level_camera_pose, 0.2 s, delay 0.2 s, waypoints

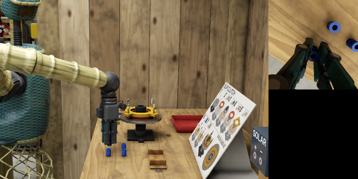R -97 463 1340, 0 100 0, 41 0 -91, 14. Base. Camera 512, 0 19 98, 100 -1 0
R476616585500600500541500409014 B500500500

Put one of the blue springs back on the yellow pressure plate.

R479592594500600499541499409000
